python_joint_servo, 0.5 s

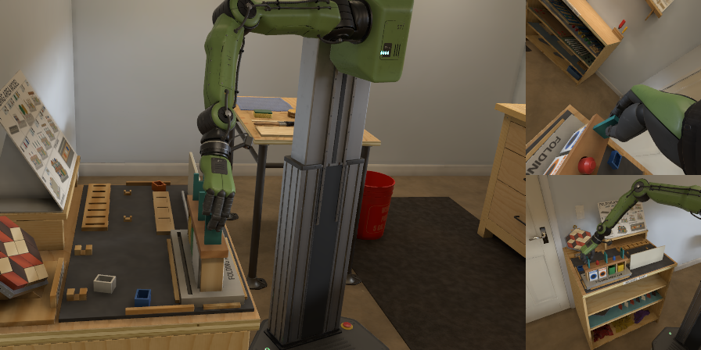R joints -56 99 72 3 105, 394 -662 186, -1 -16 -99, 97 -24 3, 4, tips 15 37 125, 21 57 126, 4 56 125, -10 40 66. Torso joints 894. Base. Camera 1379 -1160 701, -80 49 -34, 50 86 8
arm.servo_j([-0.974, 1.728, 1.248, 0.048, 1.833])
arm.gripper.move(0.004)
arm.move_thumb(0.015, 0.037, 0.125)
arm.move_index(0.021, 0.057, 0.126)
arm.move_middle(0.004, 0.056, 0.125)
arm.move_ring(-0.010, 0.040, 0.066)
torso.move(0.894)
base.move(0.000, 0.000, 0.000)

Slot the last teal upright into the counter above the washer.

arm.servo_j([-0.974, 1.726, 1.249, 0.047, 1.832])
arm.gripper.move(0.015)
arm.move_thumb(0.015, 0.031, 0.125)
arm.move_index(0.020, 0.063, 0.127)
arm.move_middle(0.003, 0.062, 0.126)
